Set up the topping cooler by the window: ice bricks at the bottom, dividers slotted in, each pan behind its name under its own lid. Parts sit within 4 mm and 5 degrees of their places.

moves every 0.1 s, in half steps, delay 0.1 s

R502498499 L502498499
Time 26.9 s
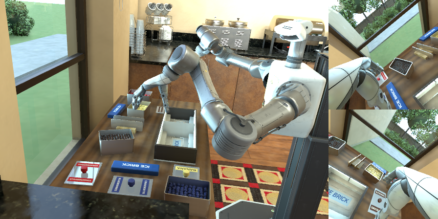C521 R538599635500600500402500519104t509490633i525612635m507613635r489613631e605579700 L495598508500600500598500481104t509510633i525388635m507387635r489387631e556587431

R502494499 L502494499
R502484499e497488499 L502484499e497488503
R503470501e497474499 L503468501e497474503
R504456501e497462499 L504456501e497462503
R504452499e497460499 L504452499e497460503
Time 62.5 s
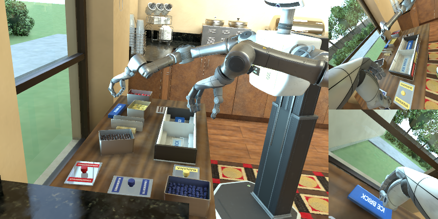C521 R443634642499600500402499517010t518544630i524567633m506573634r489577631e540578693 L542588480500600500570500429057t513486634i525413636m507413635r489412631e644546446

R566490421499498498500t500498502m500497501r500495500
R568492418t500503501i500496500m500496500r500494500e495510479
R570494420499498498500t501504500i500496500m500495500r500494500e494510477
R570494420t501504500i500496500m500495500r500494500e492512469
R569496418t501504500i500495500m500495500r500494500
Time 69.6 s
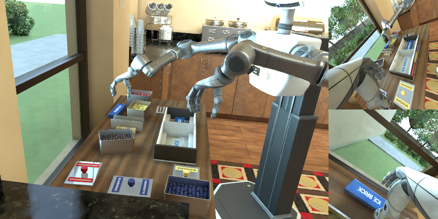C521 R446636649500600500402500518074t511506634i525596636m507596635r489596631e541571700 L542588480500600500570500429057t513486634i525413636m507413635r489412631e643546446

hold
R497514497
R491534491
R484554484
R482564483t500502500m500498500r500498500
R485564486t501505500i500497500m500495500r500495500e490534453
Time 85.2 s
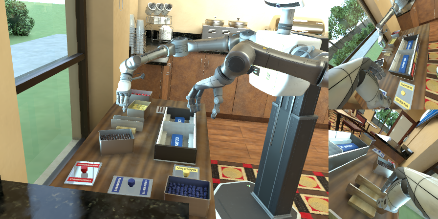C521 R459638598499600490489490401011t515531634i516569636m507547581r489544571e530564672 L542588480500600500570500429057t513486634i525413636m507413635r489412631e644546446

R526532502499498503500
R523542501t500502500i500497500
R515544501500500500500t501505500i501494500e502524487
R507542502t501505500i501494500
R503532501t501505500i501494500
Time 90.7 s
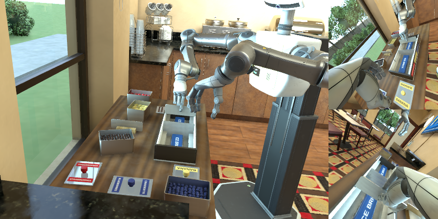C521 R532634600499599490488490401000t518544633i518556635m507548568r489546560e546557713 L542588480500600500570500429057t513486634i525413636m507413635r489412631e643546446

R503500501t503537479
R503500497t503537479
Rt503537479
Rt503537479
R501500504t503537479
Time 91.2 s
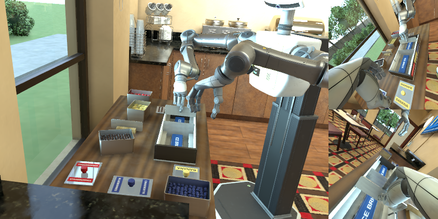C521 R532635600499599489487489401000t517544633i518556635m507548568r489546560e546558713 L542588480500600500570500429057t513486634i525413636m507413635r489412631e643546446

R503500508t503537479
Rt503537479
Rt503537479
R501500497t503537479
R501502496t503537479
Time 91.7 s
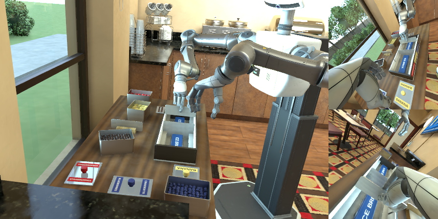C521 R532635601499599489487489401000t517544633i518556635m507548568r489546560e547558713 L542588480500600500570500429057t513486634i525413636m507413635r489412631e643546446

R502504499t503537479
R501506504t503537479
R501504504t503537479
R501502502t503537479
Rt503537479
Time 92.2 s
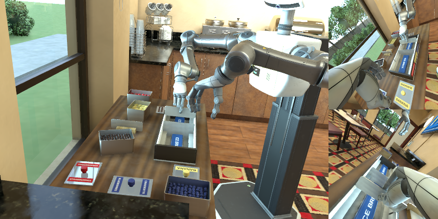C521 R532636600499599489488489401000t518544633i518556635m507548568r489546560e547559713 L542588480500600500570500429057t513486634i525413636m507413635r489412631e643546446

R503500501t503537479
Rt503537479
Rt503537479
R503496501t503537479
R503488501t503537479
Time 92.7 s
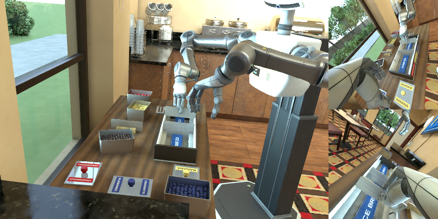C521 R531637600499599489487489401000t518544633i518556635m507548568r489546560e547560713 L542588480500600500570500429057t513486634i525413636m507413635r489412631e643546446

R501478502t503537479
R501474502t503537479i509457471
R503478503t503537479
R503486501t503537479
Rt503537479
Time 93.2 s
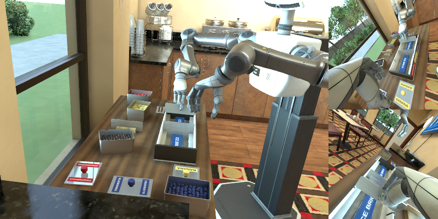C521 R532632601499599489487489401000t518544633i518556635m507548568r489546560e547556713 L542588480500600500570500429057t513486634i525413636m507413635r489412631e643546446

R503496501t503537479
R503498501t502537479
Rt502537479
Rt502537479
Rt502537479
R501506502t502537479
R501512502t502537479
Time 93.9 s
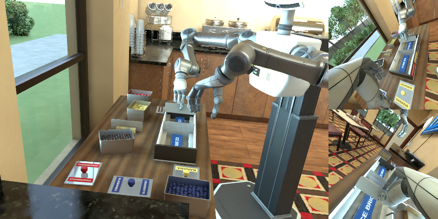C521 R532632600499599489487489401000t517544633i518556635m507548568r489546560e547556713 L542588480500600500570500429057t513486634i525413636m507413635r489412631e643546446

R503508501t502537479
Rt502537479
Rt502537479
Rt502537479
Rt502537479
Rt502537479
Rt502537479
R503502503499500498500t502537479
R503504503t502537479
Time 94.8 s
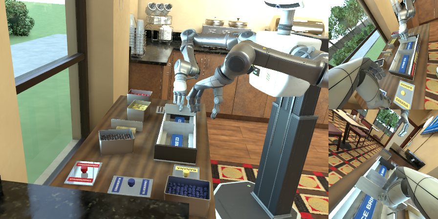C521 R531633600499599489487489401000t518544633i518556635m507548568r489546560e547557713 L542588480500600500570500429057t513486634i525413636m507413635r489412631e643546446

R501502504t502537479
R501500504t502537479
R501500504t502537479
Rt502537479
R501500497t502537479
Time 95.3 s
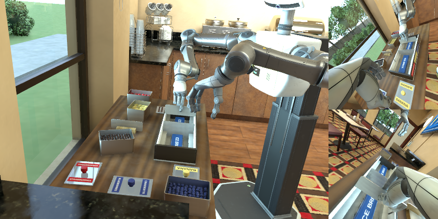C521 R532634601500599489487489401000t517544633i518556635m507548568r489546560e547557713 L542588480500600500570500429057t513486634i525413636m507413635r489412631e643546446

R501500496t502537479
Rt502537479
Rt502537479
R503498503t502537479
R503500508t502537479
R503500508t502537479
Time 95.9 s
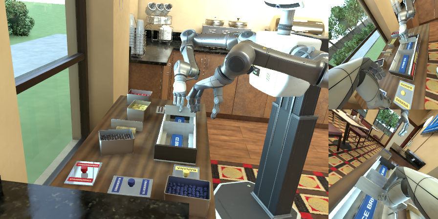C521 R531635600500599489487489401000t518544633i518556635m507548568r489546560e546558713 L542588480500600500570500429057t513486634i525413636m507413635r489412631e643546446

Rt502537479
R501498497t502537479
R502500493t502537479
Rt502537479
Rt501537479
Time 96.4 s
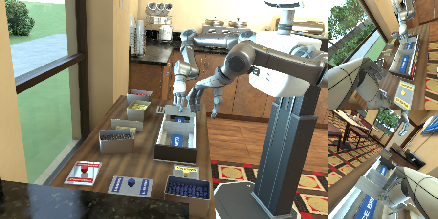C521 R532635600500599489487489401000t518544633i518556635m507548568r489546560e546558713 L542588480500600500570500429057t513486634i525413636m507413635r489412631e643546446

R502498506t501537479
R503500508t501537479
Rt501537479
R501502502t501537479
R500502500t501537479
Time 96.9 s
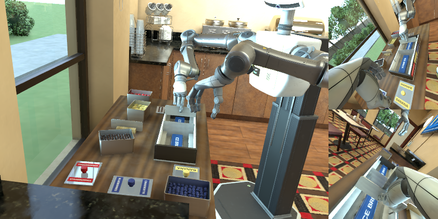C521 R532635601500599489487489401000t517544633i518556635m507548568r489546560e547558713 L542588480500600500570500429057t513486634i525413636m507413635r489412631e643546446

R500504500t501537479
Rt501537479
R503504501t501536479
R503506503t501536479i509456470
R501506502t501536479
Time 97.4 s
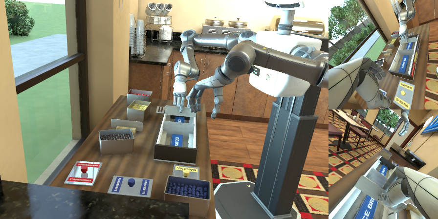C521 R532635600500599489487489401000t518544633i518556635m507548568r489546560e547559713 L542588480500600500570500429057t513486634i525413636m507413635r489412631e643546446

R499506503t501536480
Rt501536480
Rt501536480
Rt501536480
Rt501536480
Rt501536480
Rt501536480
R499496504t501536480
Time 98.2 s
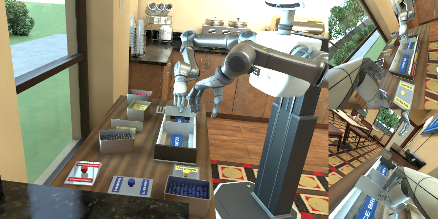C521 R532636600500599489488489401000t518544633i518556635m507548568r489546560e547559713 L542588480500600500570500429057t513486634i525413636m507413635r489412631e643546446

R499486504t501536480
R501478502t501536480
R503476501t501536480
R503482501t501536480
Rt501536480
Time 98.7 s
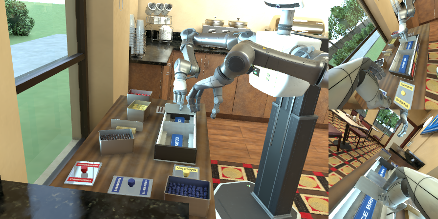C521 R532632601500599489487489401000t518544633i518556635m507548568r489546560e547556713 L542588480500600500570500429057t513486634i525413636m507413635r489412631e643546446

Rt501536480
Rt501536480
Rt501536480
Rt501536480
Rt500536480
R503506501t500536480
R503512501t500536480
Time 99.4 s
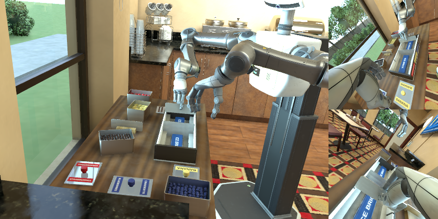C521 R532632601500599489487489401000t518544633i518556635m507548568r489546560e547555713 L542588480500600500570500429057t513486634i525413636m507413635r489412631e643546446

R501510502t500536480
Rt500536480
R503498501t500536480
Rt500536480
Rt500536480
Rt500536480i509456469
Rt500536480
Rt500536480
R502498499t500536480
Rt500536480
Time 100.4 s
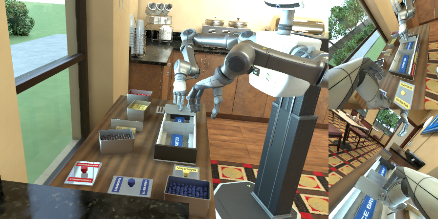C521 R531634601500599489487489401000t518544633i518556635m507548568r489546560e547557713 L542588480500600500570500429057t513486634i525413636m507413635r489412631e643546446

R503498501t500536480
Rt500536480
Rt500536480
Rt500536480
Rt500536480
Rt500536480
R503498501503498501500t500536480
Rt500536480
R503498501500500500500t500536481
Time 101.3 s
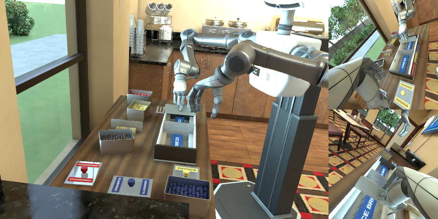C521 R532633600500600490488490401000t518544633i518556635m507548568r489546560e546557713 L542588480500600500570500429057t513486634i525413636m507413635r489412631e643546446

Rt500536481
Rt500536480
Rt500536480
Rt500536480
Rt500536480
Rt500536480
R501498502498500501500t500536480
Rt500536480
Rt500536480
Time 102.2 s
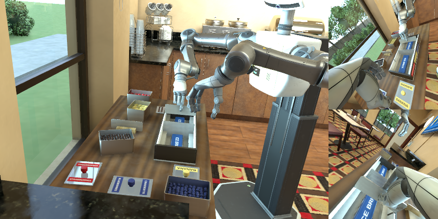C521 R531633601500599489488489401000t517543633i518555635m507548568r489546560e546557713 L542588480500600500570500429057t513486634i525413636m507413635r489412631e643546446

Rt500536480
Rt500536480
Rt500536480
Rt500536480
Rt500536480
R503498501498500501500t500536480
R503502501490502501500t500536480i509456469
R503504503482504504500t500536480
Rt500536480
R501500504494500502500t500536480
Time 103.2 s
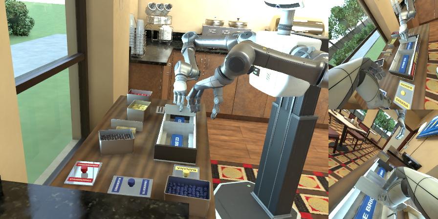C521 R532634600498598482486482403000t517543633i518555635m507548568r489546560e549561716 L542588480500600500570500429057t513486634i525413636m507413635r489412631e643546446

R501500502498500501500t500536480
R503500501t500536480
R503498501t500536480
Rt500536480
Rt500536480
R503502501t500536480
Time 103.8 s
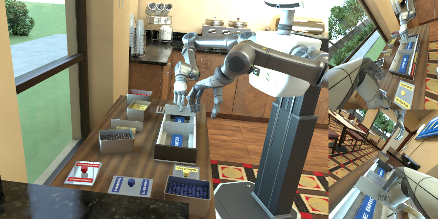C521 R532634600498598481487480403000t517543633i518555635m507548568r489546560e550563717 L542588480500600500570500429057t513486634i525413636m507413635r489412631e643546446

R503504501t500536480
R501504504t500536480
Rt500536480
R502500499t499536480
R501500497t499536480
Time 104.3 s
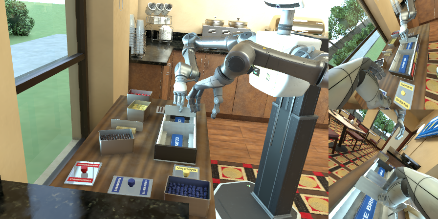C521 R532635601498598481487480403000t517543633i518555635m507548568r489546560e551563717 L542588480500600500570500429057t513486634i525413636m507413635r489412631e643546446

R501500497t499536480
Rt499536480
R503498503t499536480
R503498508t499536480
R502500506t499536481
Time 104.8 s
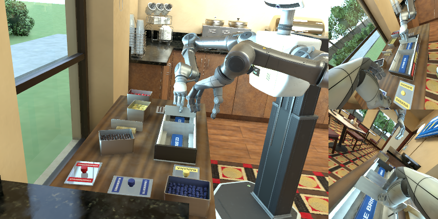C521 R532635600498598481487480403000t517543633i518555635m507548568r489546560e550564717 L542588480500600500570500429057t513486634i525413636m507413635r489412631e643546446

Rt499536481
R501500497t499536481
R501500496t499536481
R502504499t499536481
R503506503t499536480
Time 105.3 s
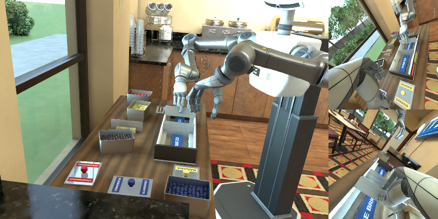C521 R531636600498598481487480403000t517543633i518555635m507548568r489546560e550564717 L542588480500600500570500429057t513486634i525413636m507413635r489412631e643546446

R503506503t499536480
Rt499536481
R503500501t499536481
Rt499536481
Rt499536481
Rt499536481
R501500502t499536481
R501508502t499536481
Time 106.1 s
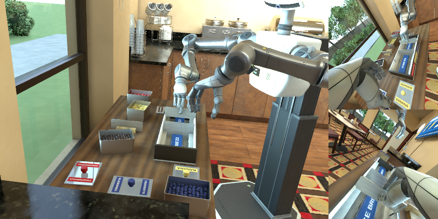C521 R532637600498598481487480403000t517543633i518555635m507548568r489546560e551565717 L542588480500600500570500429057t513486634i525413636m507413635r489412631e643546446

R503518501t499536481
R503526501t499536481
R501530502t499536481
R503526501t499536481
R503520501t499528487i507465479e499512492
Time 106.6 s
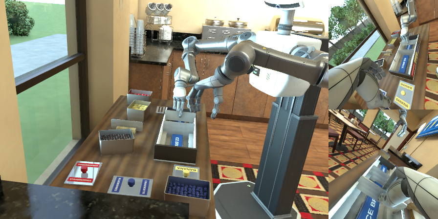C521 R532643601498598481487481403000t517543633i518555635m507548568r489546560e551570716 L542588480500600500570500429057t513486634i525413636m507413635r489412631e643546446

Rt499510497i502487495e495498491
Rt500500499i500501500
Rt500500499
Ri500501500
Rt500500499
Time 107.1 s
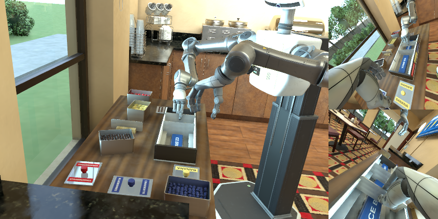C521 R532646600498598481487480403000t517541633i518557636m507548568r489546560e551571715 L542588480500600500570500429057t513486634i525413636m507413635r489412631e643546446

Rt500498500i500502499
Rt499493500i499508499m500499503r500499503
Rt498491501i498511499m500500505r500498506
Rt499495501i498508500m500497506r500497507
R503496501t500499501i499503501m500499507r500499506
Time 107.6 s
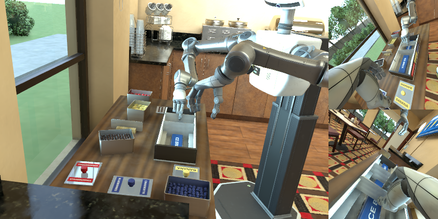C521 R532646600498598481487480403005t516535633i518564635m507548571r489545563e551571715 L542588480500600500570500429057t513486634i525413636m507413635r489412631e643546446

R503480501m500501504r500500505
R500462500t500499500i500502500m500501504
R494440500t500498500r500500502
R480428496501500502500m500500502
R448450490504500505500m500500502
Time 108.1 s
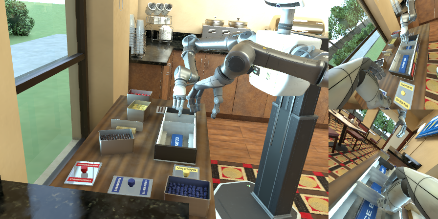C521 R531638600498598480487480403009t516532634i517569635m507547578r489544571e550564716 L542588480500600500570500429057t513486634i525413636m507413635r489412631e643546446

R416482484504500507500
R400496479505498509500
R400498479506498511500
R403496480506500511500
R410496484505500509500
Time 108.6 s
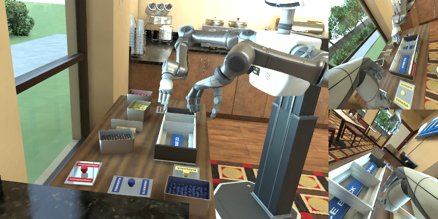C521 R508632596491598484489484402011t515532634i517570635m507547580r489544571e540550704 L542588480500600500570500429057t513486634i525413636m507413635r489412631e643546446

R428498486505500509500
R446498491503500508500
R467498496502500506500
R478498499
R469502496501500504500
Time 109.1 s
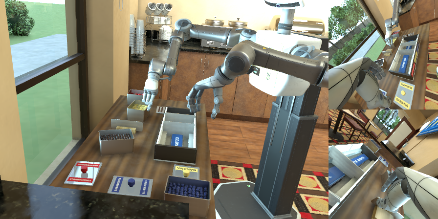C521 R490632592486598487490486402011t515532634i517570635m507547580r489544571e534541691 L542588480500600500570500429057t513486634i525413636m507413635r489412631e643546446

R446506491502500506500e483494449
R425512485505500509500
R414518482505498509500
R412516483505498509500
R420516487505500509500
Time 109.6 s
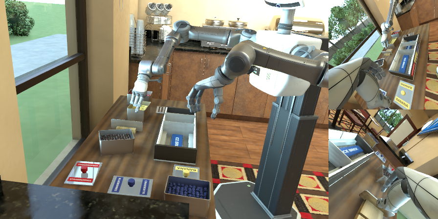C521 R473635588480597490492488401011t515532634i517570635m507547580r489544571e530546680 L542588480500600500570500429057t513486634i525413636m507413635r489412631e643546446

R440512491
R462508494502500506500
R482504497
R494500502
hold
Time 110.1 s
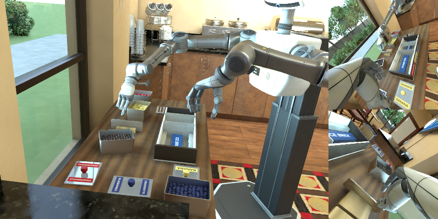C521 R458638586476597493493491401011t515532634i517570635m507547580r489544571e528557670 L542588480500600500570500429057t513486634i525413636m507413635r489412631e644546446

hold
hold
R513506502e498496494
R525518500e499494496
R528530501e502506499
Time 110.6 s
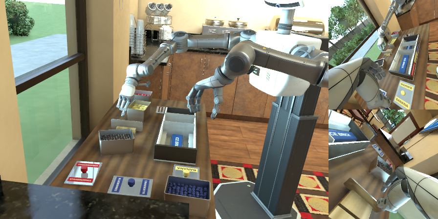C521 R459640586475597493493491401011t515532634i517570635m507547580r489544571e528556670 L542588480500600500570500429057t513486634i525413636m507413635r489412631e644546446

R526540502t500502500e504520499
R516544503t501505500i500497500
R507542502
R503532501t501504500i500496500
R503524501t501504500i500496500
